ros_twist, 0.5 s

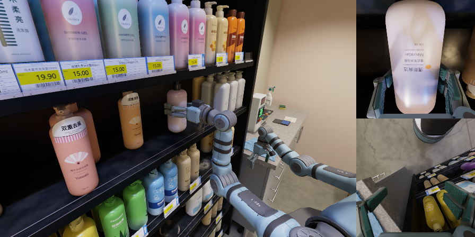R 553 -212 926, 0 0 -100, 0 100 0, 120. L 573 325 1372, 90 43 0, -43 90 0, 82. Camera -61 560 1598, 86 -34 -39, -37 -93 -1

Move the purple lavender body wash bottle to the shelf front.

right_twist: {linear: {x: 0.000, y: 0.000, z: 0.000}, angular: {x: 0.00, y: 0.00, z: 0.00}}
right_gripper: {position: 0.120}
left_twist: {linear: {x: -0.025, y: -0.034, z: -0.025}, angular: {x: 0.00, y: 0.00, z: 0.00}}
left_gripper: {position: 0.072}
